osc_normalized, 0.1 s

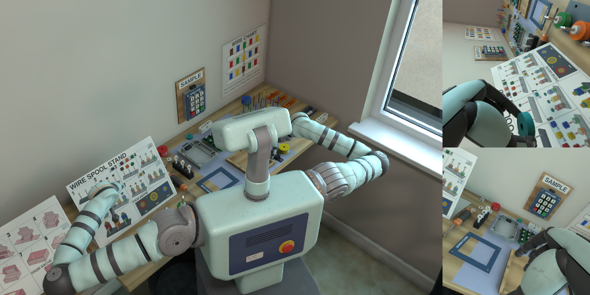R 431 -245 251, -8 30 -95, 97 25 0, 43, tips 13 1 104, 13 77 105, 6 36 62. L 391 371 272, 46 39 -80, -64 76 0, 17, tips 12 -18 104, 13 -60 105, 6 -37 56. Base. Camera -723 379 1441, 69 -26 -67, -35 -93 0

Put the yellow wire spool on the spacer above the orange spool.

[0.000, 0.000, 0.000, 0.000, 0.000, 0.000, -0.05, 0.000, 0.000, 0.000, 0.000, 0.000, 0.000, 0.000, 0.000, 0.000, 0.000, 0.000, 0.000, 0.000, 0.000, 0.000, 0.94, 0.000, 0.000, 0.000, 0.000, 0.000, 0.000, 0.000, 0.000, 0.000, 0.055, -0.060, 0.050]
